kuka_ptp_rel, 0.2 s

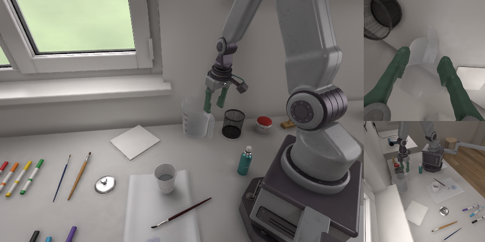R joints 25 28 127 2 19 -9, 327 -149 177, 10 -3 -99, 31 95 0, 46. Camera 53 392 560, 49 -63 -61, -79 -61 0

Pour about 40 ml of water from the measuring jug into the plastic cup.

PTP_REL {A1 -1.05, A2 3.04, A3 0.58, A4 0.19, A5 -3.65, A6 0.26}
